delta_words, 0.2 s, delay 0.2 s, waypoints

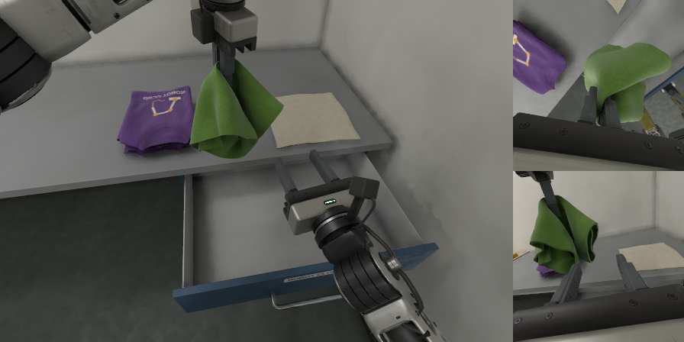R 73 319 301, -30 1 96, 96 -1 30, 56. L -59 225 422, -10 99 10, 60 14 -79, 8. Base. Head 0 49. Camera 1303, 0 75 66, 100 0 0

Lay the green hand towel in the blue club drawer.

R left 17 up 1 away 6 tipnear 4 ccw 9 tipright 5 L left 14 down 18 near 10 tipaway 0 close 7 B500500500 E499499
